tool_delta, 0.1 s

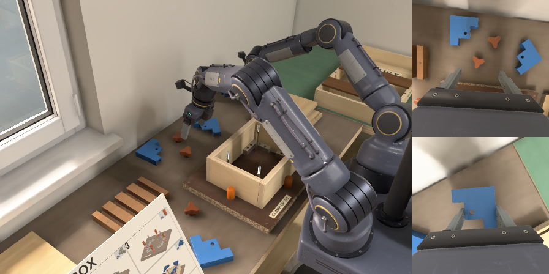R 150 865 1461, -21 91 36, 86 0 51, 69. L -39 792 1102, -23 96 16, 57 0 82, 87. Base. Camera 908, 0 60 80, 100 -1 0

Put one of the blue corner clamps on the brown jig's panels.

R475484463502500495485 L535471519500506500500 B500500500
